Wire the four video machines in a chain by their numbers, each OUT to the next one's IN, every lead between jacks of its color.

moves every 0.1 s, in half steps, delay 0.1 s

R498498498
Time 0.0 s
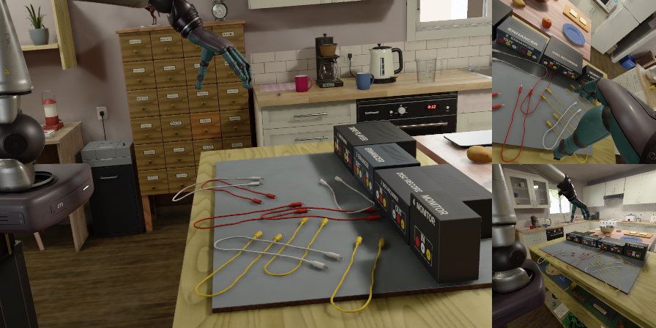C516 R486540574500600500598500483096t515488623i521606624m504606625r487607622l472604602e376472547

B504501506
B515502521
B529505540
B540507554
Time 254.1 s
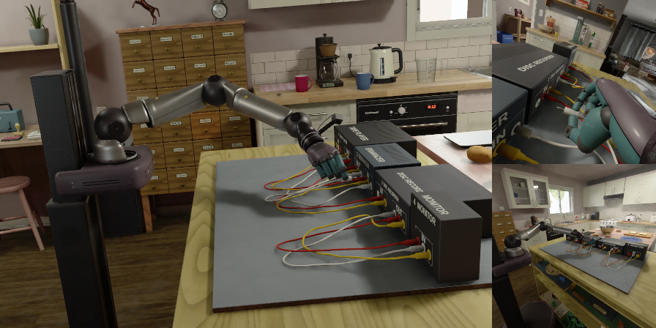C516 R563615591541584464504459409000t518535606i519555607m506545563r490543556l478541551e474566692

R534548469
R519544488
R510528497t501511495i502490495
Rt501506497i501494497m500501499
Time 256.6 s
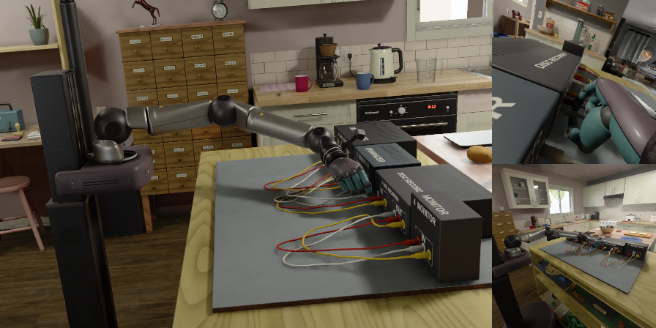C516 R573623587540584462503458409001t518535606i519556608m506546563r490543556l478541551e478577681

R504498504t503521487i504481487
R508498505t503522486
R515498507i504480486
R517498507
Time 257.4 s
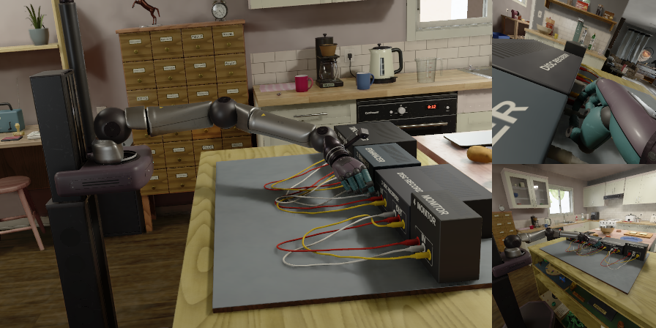C516 R576623587539584462502458409000t516536606i519556608m506546563r490543556l478541551e479578679

R511500509
R506500506
R500500502
R496498498
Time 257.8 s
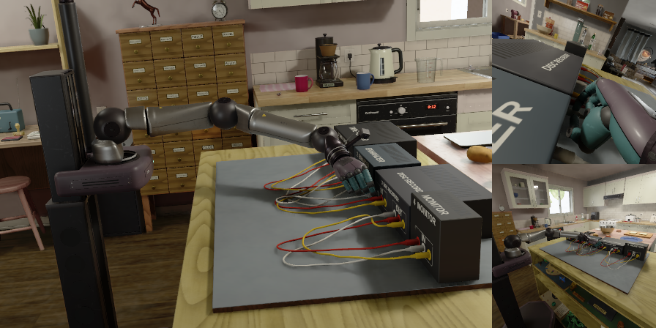C516 R576623587540583462502458409000t516536606i518556608m506546563r490543556l478541551e479578679

R496498498t505520487
hold
hold
Rt504518489i504482487
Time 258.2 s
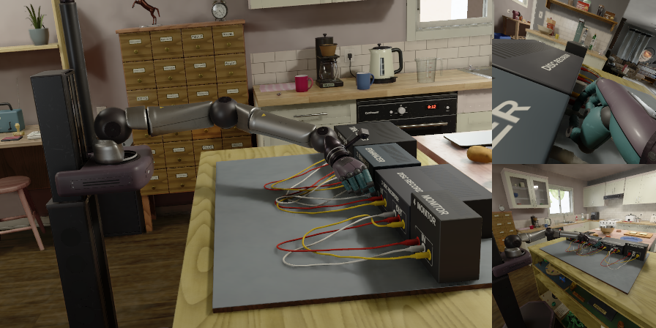C516 R576623587540584462503458409000t517536606i519556608m506546563r490543556l478541551e479578680

Rt502508496i502492495
R498498500t500499500i500501500
Rt500497500i500503500
R498498500t500495500i499505500
Rt500494501i499506499m500499504r500498503l500499503
Rt500498500m500498507r500499503
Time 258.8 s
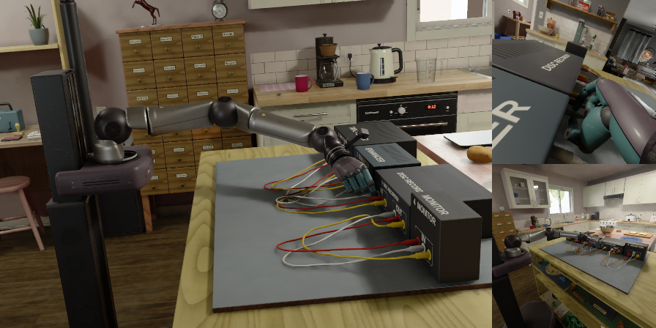C516 R576623587540584462503458409007t517531606i518561608m506545564r490543557l478541551e479577680

Ri500502500m500498507r500498506l501498506
Rt501502500m500499507l500499504
R494492498i500499500l500500502
R492484499t500498500i499502500r500500502l500500502
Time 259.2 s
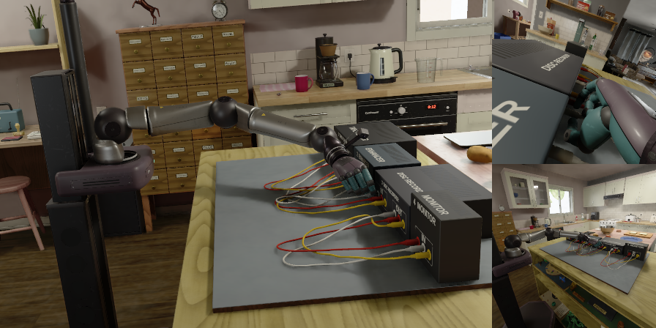C516 R576623587540584462503458409007t517531607i518563608m506543573r490541562l478540557e478577680

R480474498t500497500r500500502
R464466497m500500501r500500502
R442456497r500500502l501500502
R423448496500502500500
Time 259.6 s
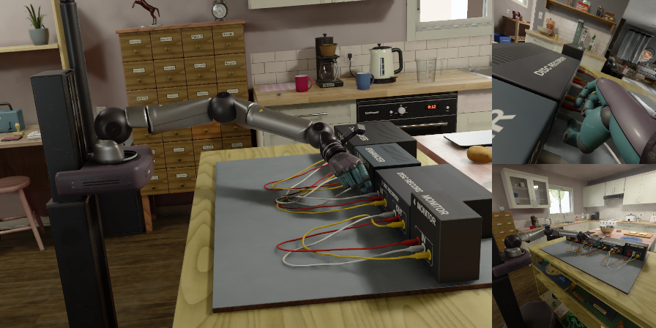C516 R571618587540584462503458409011t517528606i517565608m506543574r490541565l478539558e477572684

R411442497
R409438497r500499501
R416440499
R428444498
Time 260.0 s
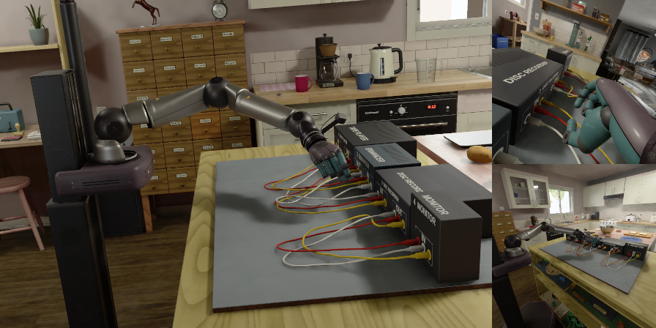C516 R557608586540583462502458409011t517528606i517565608m506543574r490540566l479539560e472560693

R444456498
R458468497
R476482498
R486490497
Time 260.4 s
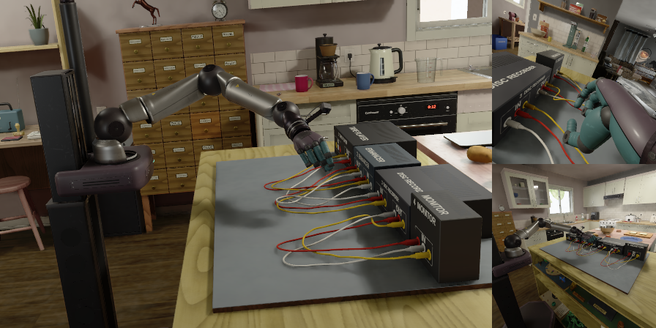C516 R549602586540584462502458409011t517528606i517565608m506543574r490540566l479539560e469553696

hold
hold
hold
hold
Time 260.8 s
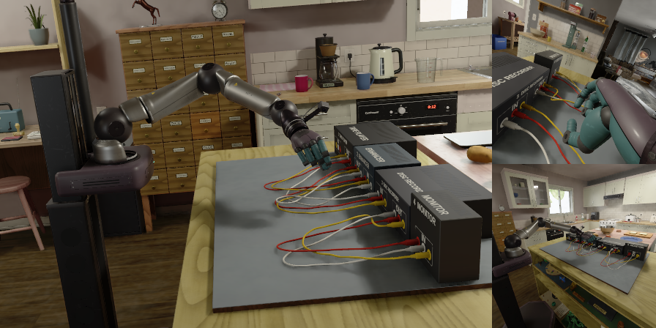C516 R548602586540584462502458409011t517528606i517565608m506543574r490540566l479539560e469552696

hold
hold
hold
hold
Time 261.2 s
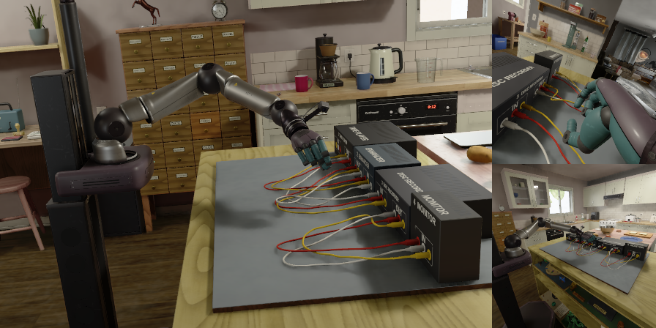C516 R548602586540584462502458409011t517528606i517565608m506543574r490540566l479539560e469552696

hold
hold
hold
hold
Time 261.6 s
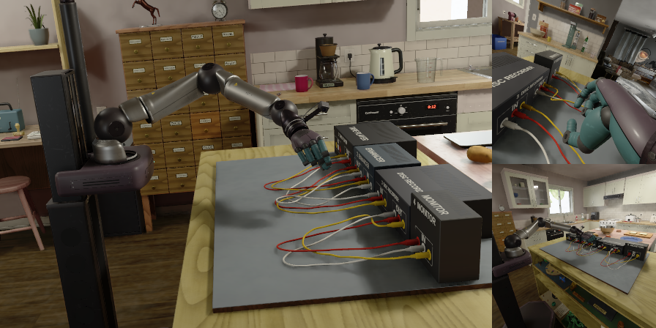C516 R548602586540584462502458409011t517528606i517565608m506543574r490540566l479539560e469552696

done
